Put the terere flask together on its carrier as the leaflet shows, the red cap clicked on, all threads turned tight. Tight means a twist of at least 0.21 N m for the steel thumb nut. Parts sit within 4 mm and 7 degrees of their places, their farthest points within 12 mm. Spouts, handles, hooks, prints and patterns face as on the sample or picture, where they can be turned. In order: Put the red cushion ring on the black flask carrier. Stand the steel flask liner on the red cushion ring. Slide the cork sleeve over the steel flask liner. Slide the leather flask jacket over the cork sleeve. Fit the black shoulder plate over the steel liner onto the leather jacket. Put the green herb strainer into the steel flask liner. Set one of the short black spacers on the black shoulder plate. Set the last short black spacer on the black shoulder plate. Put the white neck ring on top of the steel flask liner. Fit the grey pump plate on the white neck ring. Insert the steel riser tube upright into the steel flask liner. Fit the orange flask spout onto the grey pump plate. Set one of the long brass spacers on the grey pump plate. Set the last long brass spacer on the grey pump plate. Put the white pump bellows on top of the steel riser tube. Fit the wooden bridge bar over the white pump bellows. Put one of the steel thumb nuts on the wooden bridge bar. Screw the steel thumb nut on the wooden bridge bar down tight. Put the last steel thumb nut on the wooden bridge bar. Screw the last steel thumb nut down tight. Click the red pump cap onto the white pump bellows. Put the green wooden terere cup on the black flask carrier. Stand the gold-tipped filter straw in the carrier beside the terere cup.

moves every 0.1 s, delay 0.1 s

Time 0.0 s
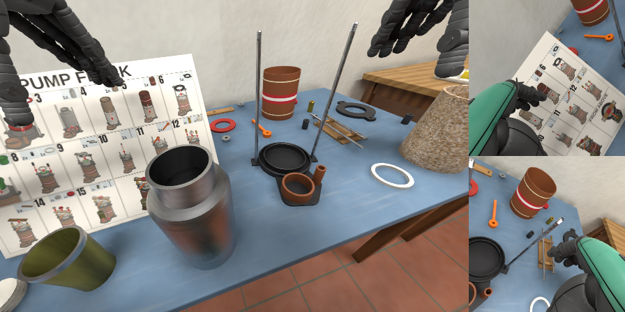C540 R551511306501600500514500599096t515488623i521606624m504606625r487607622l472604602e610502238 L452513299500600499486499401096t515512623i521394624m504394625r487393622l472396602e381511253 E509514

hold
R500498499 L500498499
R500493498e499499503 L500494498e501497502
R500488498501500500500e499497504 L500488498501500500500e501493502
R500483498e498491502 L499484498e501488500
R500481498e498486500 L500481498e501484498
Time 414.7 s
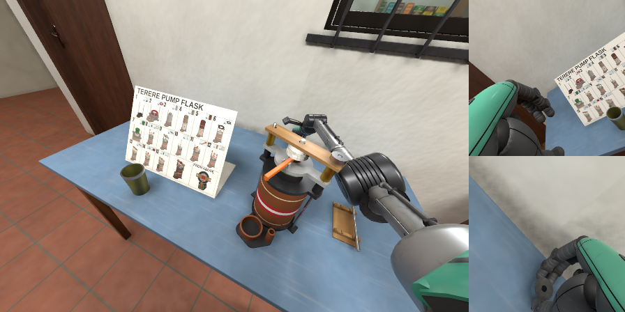C540 R584614414500600500517500598022t514526625i524563626m506563625r490540565l478539559e574558306 L386502277510594533472534410040t515481624i524426626m506426625r490459566l479461560e378531190 E481527

Rt504529489i497484494m500486494r500500497l501501497
R500499500r500500497
R500491500r500500497l500501498
R500481500r500501497l500500498
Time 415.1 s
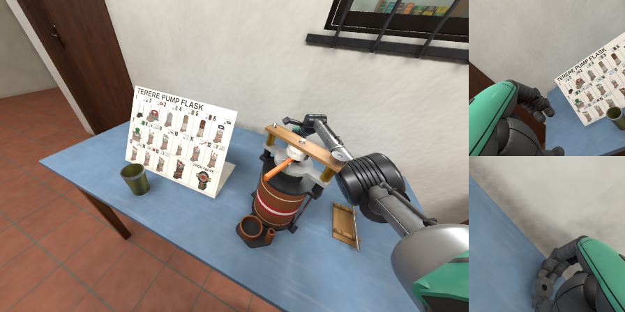C540 R584614414500600500517500598020t515528624i524564626m506563625r490540561l479540555e574558306 L386502277510594533472534410040t515481624i524426626m506426625r490459566l479461560e378531190 E481527

R500475500
R500476499r500501498l500501498
R500485499
hold
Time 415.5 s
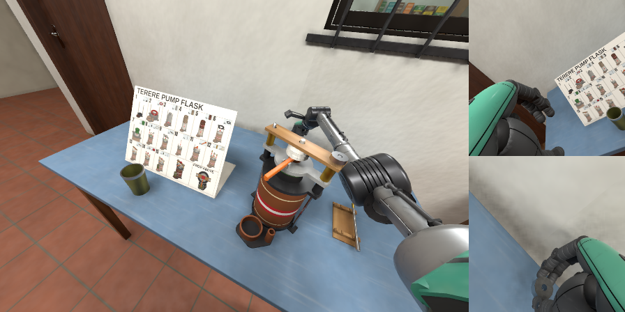C540 R584605414501600500517500598020t515528624i523564626m507563625r490541558l479540553e576558305 L386502277510594533472534410040t515481624i524426626m506426625r490459566l479461560e378531190 E481527

Rr500501498l500501499
hold
R500499500 B500500499
Rr499501499 B500500491
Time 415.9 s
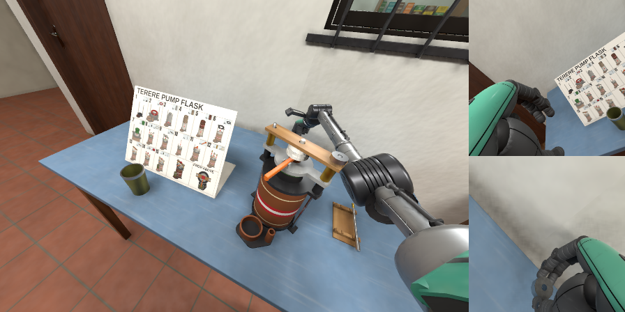C540 R584604414501600500517500598020t515528624i523564626m507563625r490542556l478542551e577558305 L386502277510594533472534410040t515481624i524426626m506426625r490459566l479461560e378531190 E481527

R500499500 B501500476
B502501458
B503501444
B503501435
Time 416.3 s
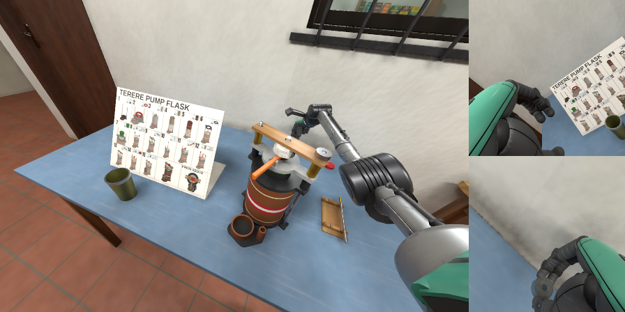C540 R584604414501600500517500598020t515528624i523564626m507563625r490543556l478542551e575558307 L386502277510594533472534410040t515481624i524426626m506426625r490459566l479461560e378531188 E481527

B503501432
B503501434
L500499499 B502500441
B502500452
